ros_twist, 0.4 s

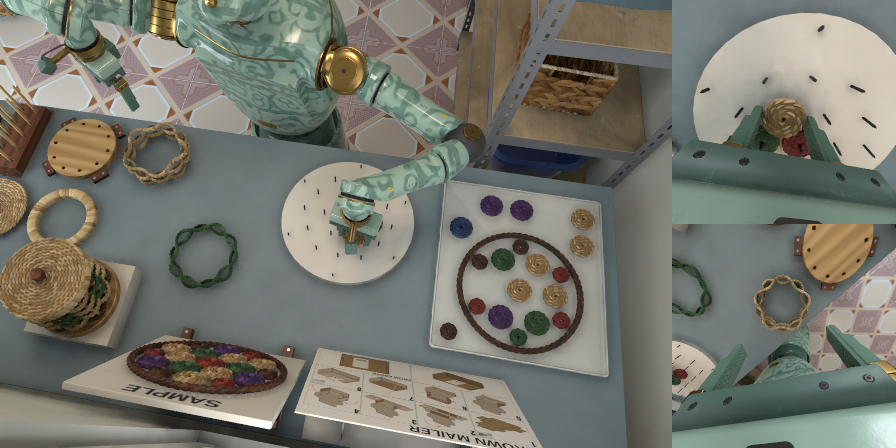R 397 -210 281, 1 0 -100, -33 -94 0, 110. L 434 376 49, 0 0 -100, 0 -100 0, 57. Base. Camera 860 514 1140, -37 -16 -92, -37 93 -1

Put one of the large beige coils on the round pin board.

right_twist: {linear: {x: 0.000, y: 0.000, z: 0.000}, angular: {x: 0.00, y: 0.00, z: 0.00}}
right_gripper: {position: 0.110}
left_twist: {linear: {x: 0.001, y: 0.000, z: -0.023}, angular: {x: 0.00, y: 0.00, z: 0.00}}
left_gripper: {position: 0.049}
cmd_vel: {linear: {x: 0.000, y: 0.000}, angular: {z: 0.000}}
